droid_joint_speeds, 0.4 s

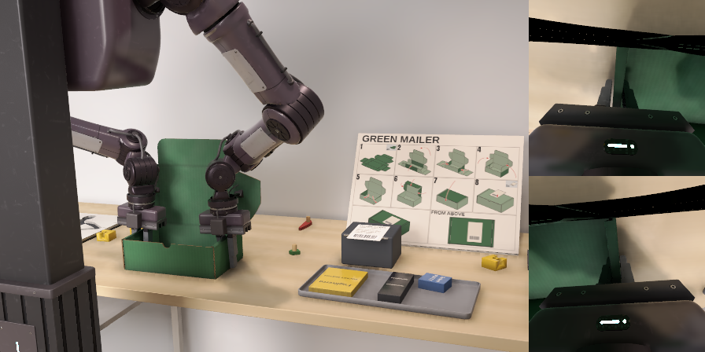R joints 26 30 -64 82 -63 -51 116, 359 -132 15, 0 -5 -100, 1 -100 5, 11. L joints 29 25 -69 79 -64 -51 123, 356 101 16, 0 7 -100, 1 -100 -7, 17. Torso joints 899. Base. Camera -894 -745 492, 91 37 -19, 37 -93 -3

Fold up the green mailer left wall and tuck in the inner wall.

[0.00, -0.01, 0.00, -0.01, 0.00, 0.00, -0.01, 0.73, 0.00, 0.00, 0.00, -0.02, 0.01, 0.01, -0.02, 0.73, 0.000, 0.000, 0.000, 0.000]
